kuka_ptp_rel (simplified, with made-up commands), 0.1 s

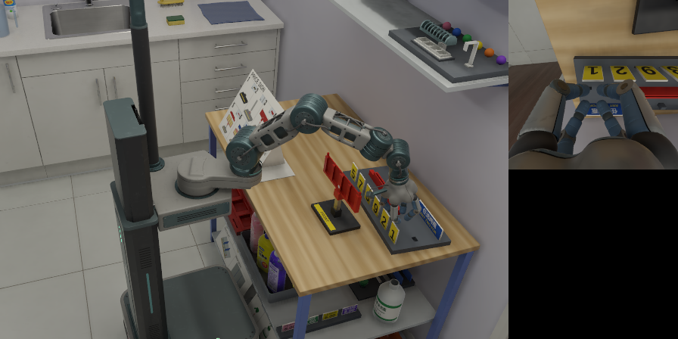R joints 23 20 39 74 -15 54 -68, 631 -385 951, 25 -4 -97, 78 61 18, 24, tips 0 -22 158, 22 0 158, 0 22 157, -22 0 157. Torso joints 591. Base. Camera -338 -1370 2093, 32 73 -61, 93 -38 4

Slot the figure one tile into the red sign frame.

PTP_REL {A1 0.07, A2 -0.30, A3 0.54, A4 -0.79, A5 0.41, A6 0.71, A7 -0.07}
GRIP(24.1)
